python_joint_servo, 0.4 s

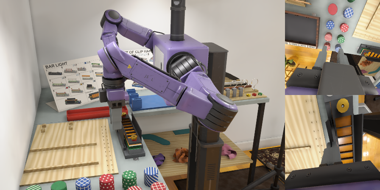R joints 121 9 53 123 -60 -61 19, 320 -23 943, 1 -5 -100, -99 -11 0, 2. L joints 145 100 59 124 -20 -152 97, 350 420 1132, 0 0 -100, 10 -99 0, 32. Torso joints 816. Base. Camera 378 1251 1540, -13 -93 -36, -99 14 -1
right.servo_j([2.117, 0.162, 0.920, 2.154, -1.049, -1.058, 0.328])
right.gripper.move(0.002)
left.servo_j([2.538, 1.753, 1.026, 2.165, -0.352, -2.651, 1.695])
left.gripper.move(0.032)
torso.move(0.816)
base.move(0.000, 0.000, 0.000)

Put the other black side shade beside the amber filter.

right.servo_j([2.118, 0.155, 0.917, 2.165, -1.061, -1.047, 0.342])
right.gripper.move(0.000)
